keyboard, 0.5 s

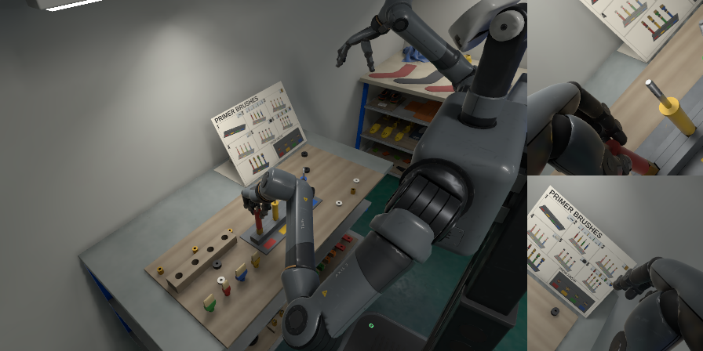R 294 449 1147, 0 100 0, -81 0 58, 96, tips 17 -13 122, 29 106 123, 6 107 125, -18 107 121. L -56 740 741, -6 100 -1, 59 3 -81, 11, tips 17 -32 123, 25 -59 124, 6 -61 125, -14 -43 56. Camera 875, -4 63 78, 100 6 0

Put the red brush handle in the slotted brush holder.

L> f11 w1 x11
